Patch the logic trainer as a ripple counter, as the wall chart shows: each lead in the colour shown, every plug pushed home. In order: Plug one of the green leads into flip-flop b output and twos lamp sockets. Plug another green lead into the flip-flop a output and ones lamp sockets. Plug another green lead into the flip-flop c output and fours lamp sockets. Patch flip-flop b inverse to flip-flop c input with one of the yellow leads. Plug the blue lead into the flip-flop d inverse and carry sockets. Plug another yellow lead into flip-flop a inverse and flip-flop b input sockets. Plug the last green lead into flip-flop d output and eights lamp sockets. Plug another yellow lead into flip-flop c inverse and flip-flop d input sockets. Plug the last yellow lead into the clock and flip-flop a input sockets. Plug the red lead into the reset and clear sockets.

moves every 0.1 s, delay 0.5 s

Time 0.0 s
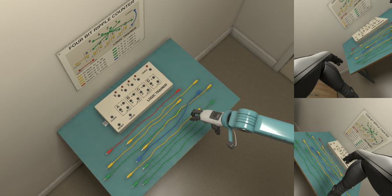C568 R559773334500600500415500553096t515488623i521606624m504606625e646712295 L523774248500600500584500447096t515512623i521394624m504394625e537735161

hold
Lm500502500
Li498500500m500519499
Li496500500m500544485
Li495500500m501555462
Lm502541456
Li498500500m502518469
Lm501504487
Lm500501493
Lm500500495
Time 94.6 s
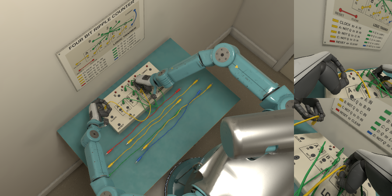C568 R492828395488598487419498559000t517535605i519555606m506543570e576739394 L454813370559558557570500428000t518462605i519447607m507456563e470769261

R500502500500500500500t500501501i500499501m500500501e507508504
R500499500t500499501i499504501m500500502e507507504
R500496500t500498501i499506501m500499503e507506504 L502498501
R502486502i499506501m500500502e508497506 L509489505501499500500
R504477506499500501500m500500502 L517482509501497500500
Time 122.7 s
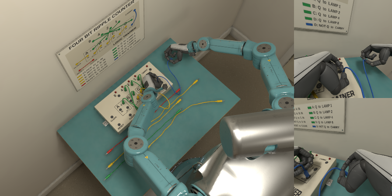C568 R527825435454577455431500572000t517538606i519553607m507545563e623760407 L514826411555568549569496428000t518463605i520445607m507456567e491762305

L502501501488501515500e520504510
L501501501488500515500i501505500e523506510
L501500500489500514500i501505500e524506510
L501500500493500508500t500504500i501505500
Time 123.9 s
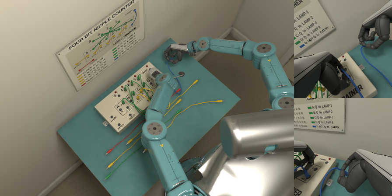C568 R527825435454577455431500572000t517538606i519553607m507545563e623760407 L513826410512598512569500428000t518465606i519446607m507456574e507756318

hold
hold
L501509498499500500500t500499501i500503501
L500501500500500500500t500500501i500501500e497506497
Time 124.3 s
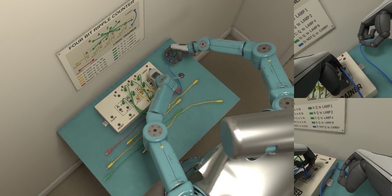C568 R527825435454577455431500572000t517538606i519553607m507545563e623760407 L513828410512598513569501428000t518464604i519445605m507456569e509760317

L500498500t500501500i500499500e498507497
R499497500 L500496500t500501499e498504497
R496486498499500501500 L498486498e490499496
R493475496498500502500 L494477495501501499500t500501501i499497501m500500502e480495492
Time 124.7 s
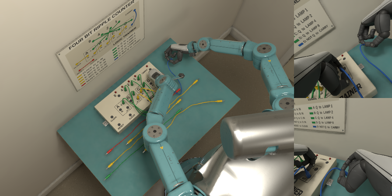C568 R527825435454577455431500572000t517538606i519553607m507545563e623760407 L513829410512598514569501428000t518464604i519444605m507456569e509760317

R488464495497500503500 L484470491503503496500t500501502i499497502e466490485
R484459492496500504500 L475469486504505494500t500501502i499497502
R475467488494500506500 L464480483505506492500m499500502
R466477484492499508500 L455493483506507490500t500501501i500499501
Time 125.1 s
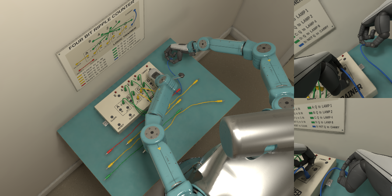C568 R527824435454577455431501572000t517538606i519553607m507545563e624759407 L513827409512598513569501428000t518465604i519444605m507456569e506762315

R460490481491499510500e475515495 L451501483507507489500m500500502
R459500480490500511500e472522491 L451502483507508489500m500500502
R465509483492501509500 L451503483506508489500m500500502
R473517487494501507500 L451504484507507490500
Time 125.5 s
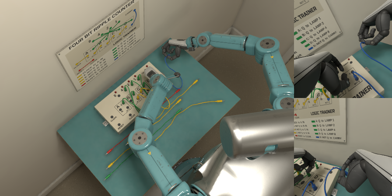C568 R522810433451573452431500572000t517538606i519553607m507545563e624753409 L507816406517597516566501425003t518466605i518441607m507456570e494759309

R484524493496500505500 L456504485506506492500
R494529497 L463505487505505493500
R499524499 L474504491504504495500
R500517500 L484503494502503497500
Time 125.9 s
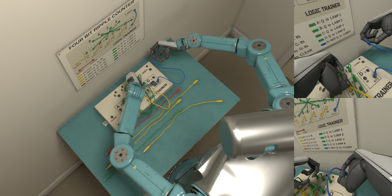C568 R504804424441557442430501571000t517538606i519553607m507545563e611761406 L485814397536590523557499418004t517467606i518440608m506456573e478761292

R501508500 L493501497
R500503500
L500501500500500500500
R500500500
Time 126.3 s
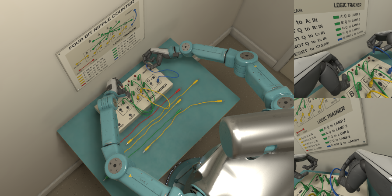C568 R498813421438550439430500571000t517538606i519553607m507545563e605769400 L469815392547584527551500414004t517467606i518440608m506456574e478764289

hold
hold
hold
R501509498501501499500
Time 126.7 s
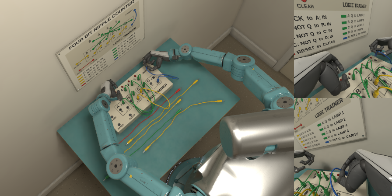C568 R498818421438550440430500572000t517538606i519553607m507545563e604772398 L465816390550582528548500412004t517467606i518440608m506456574e479765289

R502516496502501498500
R502516496
R501511500
R501508501
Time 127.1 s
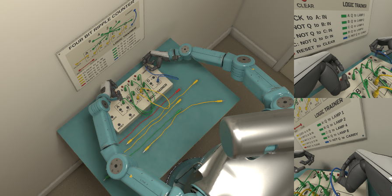C568 R498818421438550440430500572000t517538606i519553607m507545563e604772398 L465816390550582528548500412004t517467606i518440608m506456574e479765290

R501507501
hold
hold
R501499502t502505498i501495498
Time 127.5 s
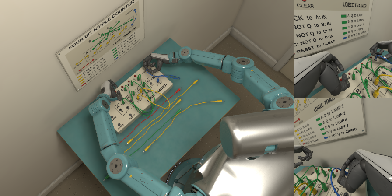C568 R499823420439553441431500572000t517538606i519553607m507545563e603774397 L465816390550582528548500412004t517467606i518440608m506456574e479765290

R502499504t501503499i500497499m500500501
R503498507499500498500m500500503
R504497509499500497500
R506497510500500497500
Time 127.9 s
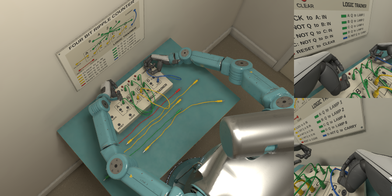C568 R499825420439553441431500572000t517538606i519553607m507545563e602776395 L465816390550582528548500412004t517467606i518440608m506456574e479765290

R507499509500500497500t501504498i501495497m500500502
R506502508500500497500
R504506506501500497500t501506497i501494496m500500499
R503508504504500494500
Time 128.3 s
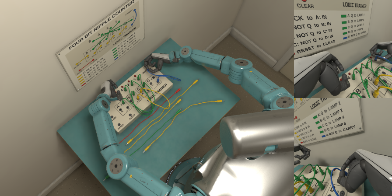C568 R500824422440553441431502572000t517538606i519553609m507544565e602775396 L465816390550582528548500412004t517467606i518440608m506456574e479765290

R504509503507500491500
R503506502505500494500t501507497i502493496m500500498
R502506500502500497500
hold
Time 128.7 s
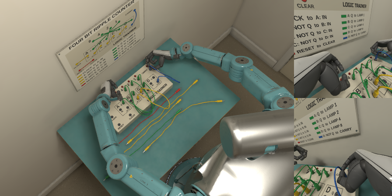C568 R502824425442555441431504572000t518538606i519553609m507544567e601772397 L465816390550582528548500412004t517467606i518440608m506456574e479765290

hold
hold
hold
Rm500501499
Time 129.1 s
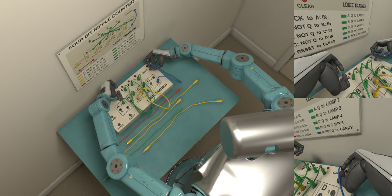C568 R503825426446564445431505572000t518538606i520553608m507544564e602770399 L465816390550582528548500412004t517467606i518440608m506456574e479765290

hold
hold
L501500499
R501502500t499505498i499495497m500499501 L507499489498498503500
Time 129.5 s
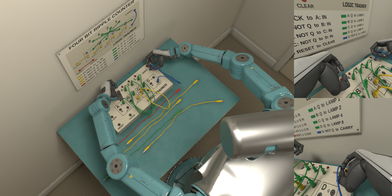C568 R503825426447564445431505572000t519538606i521553608m507544564e602770399 L465816390550582528548500412004t517467606i518440608m506456574e479765290

R500499500501500499500t499501499i498500498m500499505 L514498477495496506500
R500498499506500495500t499496500i498506499m500498508 L521498466493495508500e474484459
R500497499511499490500t500495501i499507499m499500506 L526498459492495509500
R499497499513499488500t500494501i499507500m499500503 L529497457492494509500
R499498499513499487500t500497501i499504501m500500502 L528497457492494510500
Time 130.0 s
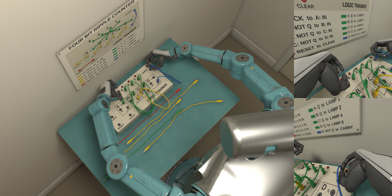C568 R503825426447564445431505572000t519538606i521553608m507545563e602769399 L465816390550582528548500412004t517467606i518440608m506456574e479765289

R499499499513499487500m500500502 L527498458492494510500
R500499500514500487500t500503500i500497500m500500504 L527499459492494510500
R500500500514500487500t500505500i501495500m500500503e477464498 L527501458492494510500
R501501500513500487500i501495500e481479496 L527504458492494509500
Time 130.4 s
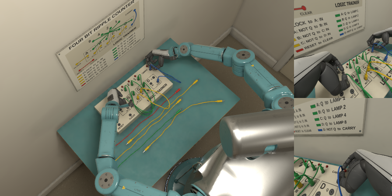C568 R503825427452572450431504572001t518535606i519558607m507544570e603764402 L473816376538590523554498416004t517467606i518440608m506456574e469760273

R500502500513500486500i500495500e486490494 L527508459492494509500
R500500500513500488500i500495500e489497496 L526511460492495509500
R499499500509500493500t500501500i500495500 L524512464493496508500
R499501500t500497500i500499500 L520512469494496506500e505510503
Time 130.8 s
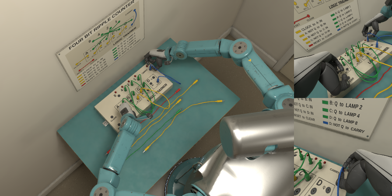C568 R503825427468589467431502572005t518533607i518562608m506544573e596748405 L484815358522596515562498422004t517467606i518440608m506456574e466760261

R501507499t501502498i501496498m500500499 L515509478496497504500
R502512499t501507496i502493495m500500497 L509506486497498503500
R502515498t501508496i502492496 L505504493
R503520498t500505498i500495498m500500497e501516498
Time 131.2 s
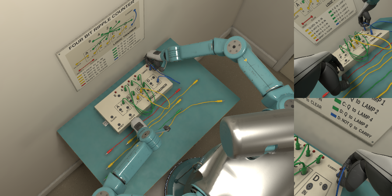C568 R504825427485598485431500572000t518537607i519556608m506544574e590742403 L495818339508600507569500427004t517467606i518440608m506456574e467763258

R504522497t500504499i499495499m500500497e502518499
R505523497499500498500m500500497e501517498
R504519496e500512498
L499500501
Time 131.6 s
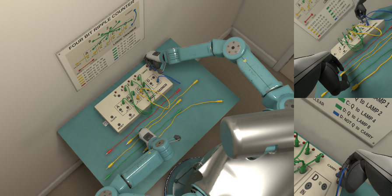C568 R504826428486598489431499572000t518535606i519554607m506544573e589743402 L502821329500600501572500431004t517467606i518440608m506456574e469767258

hold
hold
hold
hold
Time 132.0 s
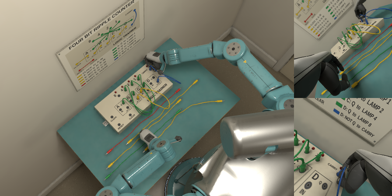C568 R504828428486598489431498572000t517536605i519555606m506544569e590746402 L503822328500600500572500431004t517467606i518440608m506456574e469767259

L498501502
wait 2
L499500502
hold
R504517497i501495500
R502509498500500499500t500503501i500497501m500500502 L501500500
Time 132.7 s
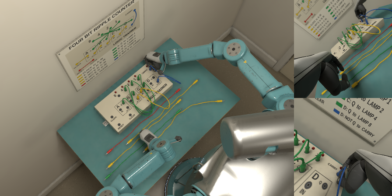C568 R504828428486598489431498572000t517536604i519555606m506544568e590747402 L502822328500600500572500431004t517467606i518440608m506456574e469767259

R501501500500500500500t500500501i499502501 L502500499
R500498500t500498501i499506501m500500502
R500496500t500497501i499506501m500500502
R502485502500501500500m500500502
R507476504500503499500m500500502
R518471503501507498500m500500502
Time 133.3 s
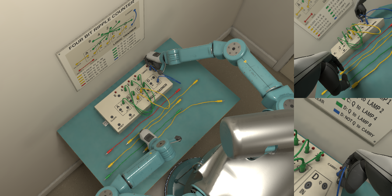C568 R504828428486598489431498572000t517536605i519555607m506543569e590747402 L502822328500600500572500431004t517467606i518440608m506456574e469767259

R529473500501510497500m500500502
R539485491501512497500e530482511
R545499483501513497500e532489509
R547506479501513496500e531495507
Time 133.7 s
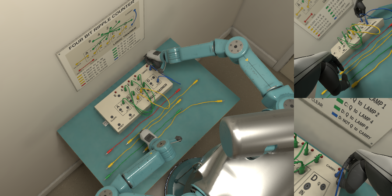C568 R505823428486598489432498573003t517534606i518561608m507543572e592745403 L503822328500600500572500431004t517467606i518440608m506456574e469767259

R548507478500513496500e529498505
R548508478500513496500e525500503
R548507478501512496500e524501502
R548507478501512496500e522504501
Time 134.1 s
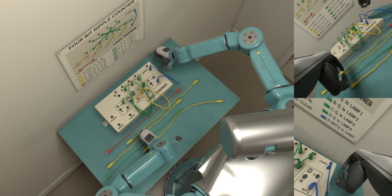C568 R518815427488599493444499583004t517533606i518561608m507543574e602736408 L503822328500600500572500431004t517467606i518440608m506456574e469767259

R549508478500512496500e521505500
R549508478500512496500e523506500
R547507478500512496500e524515498
R543507480500510496500
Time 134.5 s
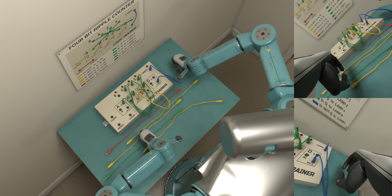C568 R539817418492600497461500592004t517533606i518561608m507543574e615735411 L503822328500600500572500431004t517467606i518440608m506456574e469767259

R538506483500509497500
R528504487500506497500
R518503492500504498500
R509502496
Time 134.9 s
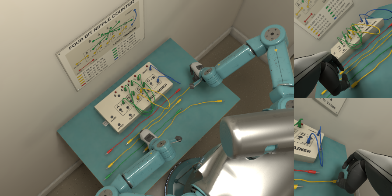C568 R560820409496600499478500597004t517533606i518561608m507543574e625736411 L503822328500600500572500431004t517467606i518440608m506456574e469767259

hold
hold
hold
hold
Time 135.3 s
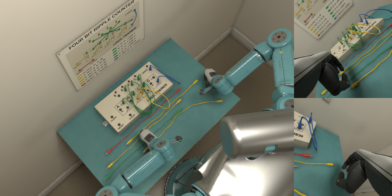C568 R575822403499600500489500599004t517533606i518561608m507543574e634741410 L503822328500600500572500431004t517467606i518440608m506456574e469767259

hold
hold
L501500499
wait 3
R507508492500501500500 L501508499
R515517484e505517497 L501517498
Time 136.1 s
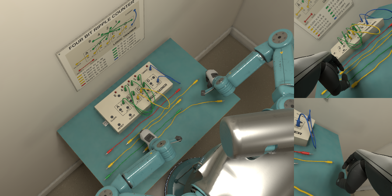C568 R576822402500600500490500599004t517533606i518561608m507543574e635742410 L503822328500600500572500431004t517467606i518440608m506456574e469767259

R521524477500501500500e505524495 L502524498499499500500
R524527474501501500500e507528494 L502527498
R523528475501501500500e506529492 L501528498501499501500
R519528479501501500500e506528491 L501528498
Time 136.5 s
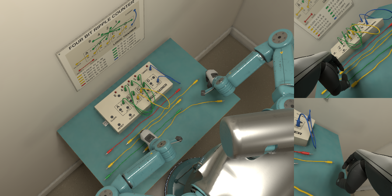C568 R577823401500600500491500600004t517533606i518561608m507543574e635743410 L503823328500600500572500431004t517467606i518440608m506456574e469768258

R512526487e504524491 L501526498501500501500
R506524494501500500500 L500524499
R502518498 L500519500
R501513499 L500513500
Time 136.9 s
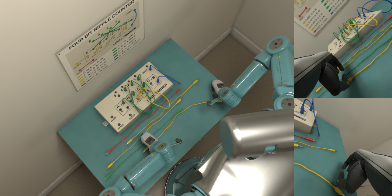C568 R586833392500600501492499600004t517533606i518561608m507543574e637751408 L504833327500600499573499432004t517467606i518440608m506456574e471772258

L500506500
R500502500
hold
Rt500502500i500497500 Lt500497500i500502500
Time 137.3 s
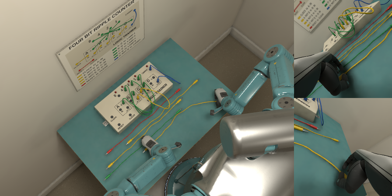C568 R590844387500600502492498600004t517533606i518561608m507543574e639761405 L504844327499600500573501432004t517467606i518440608m506456574e474776257

Rt500505500i500495500 Lt500495500i500505500
hold
Ri500495500 Li500505500
R501501500i500496500 Li500505500
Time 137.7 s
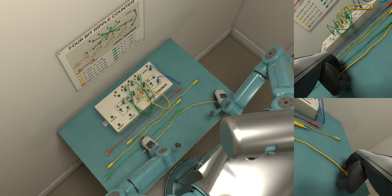C568 R590846387500600502492498600004t517533606i518561608m507543574e638763404 L504846327499600501573501432004t517467606i518440608m506456574e475778257

Ri500496500 Lt500499500i501505500
Rt500499499i500499499 Lt500502499i500501499
Rt501503498i501496498m500500498 Lt501498498i501504498m500500499
Rt501506497i501494497m500500497 Lt501495497i501506497m500500497
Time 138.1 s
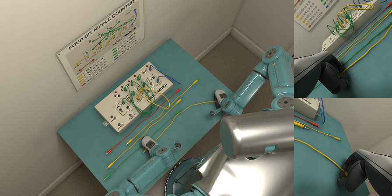C568 R590846387500600502492498600000t517537606i519557607m507543574e638763404 L504846327499600501573502432000t517463606i518443608m506456574e475778257

Rm500500497 Lt501493497i501507497
Rm500500497 L501501499500500500500m500500497
Rm500500497 Lm500500497
Ri501494498m500500497 Lm500500497
